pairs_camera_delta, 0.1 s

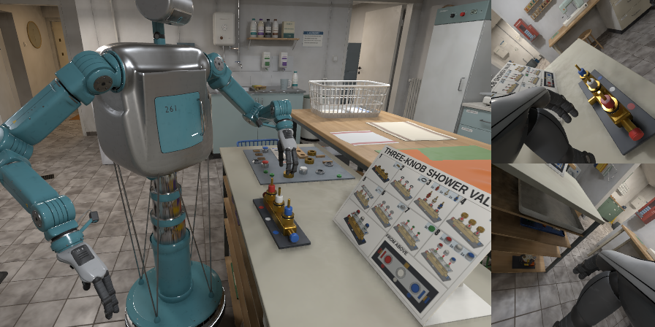R -342 312 683, -1 93 36, 80 22 -56, 96, tips 15 -12 123, 21 106 124, 4 106 125. L 147 13 1076, -1 93 35, -31 -34 89, 61, tips 15 -9 124, 24 -85 126, 6 -85 125. Base. Camera 1337, 1 -93 -36

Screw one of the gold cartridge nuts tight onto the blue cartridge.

L: position x=+27 y=-12 z=+49 rotation rx=+0.1 ry=-7.5 rz=-2.9 grip=+1 thumb thumb_x=+0 thumb_y=+0 thumb_z=+0 index index_x=+0 index_y=+0 index_z=+0 middle middle_x=+0 middle_y=+0 middle_z=+0 | base forward=+0 left=+0 turn_left=+0.0
